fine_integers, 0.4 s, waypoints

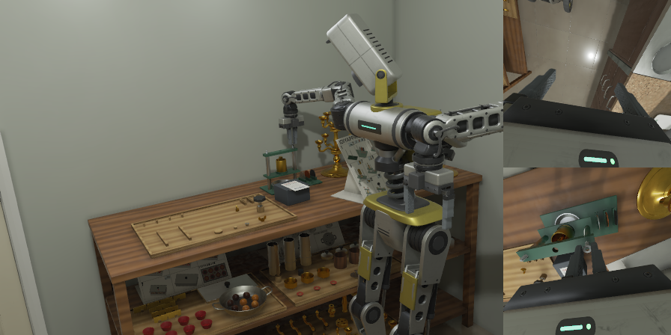R -4 -734 220, 0 1 -100, -100 -1 0, 15. L 286 442 299, 0 0 -100, 0 100 0, 110. Base. Camera 1091 1279 774, -38 -88 -28, -90 42 -9
-392,-73367,21964,-22248,22122,49,1543,28621,44217,29921,8,31411,16,11000,0,0,0

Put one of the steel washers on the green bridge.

-408,-73582,21139,-22269,22147,11,1189,28614,44250,29875,8,31413,12,11000,17,5,0
